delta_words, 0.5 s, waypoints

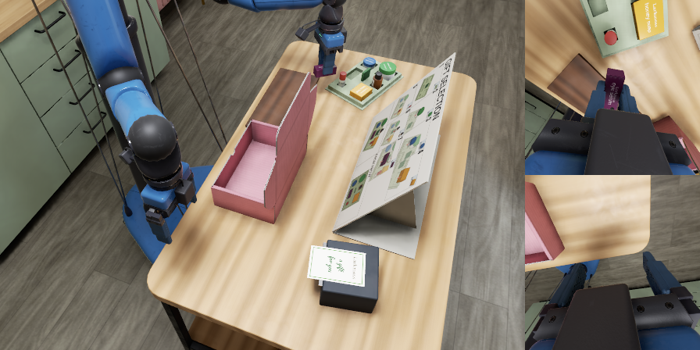R -187 714 483, 0 100 0, -37 0 -93, 94. L 166 770 1037, 0 100 -1, 27 0 -96, 25. Base. Camera 880, -2 77 63, 100 2 0

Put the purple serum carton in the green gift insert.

R right 0 L right 90 down 7 away 73 ccw 25 close 24 B500500500
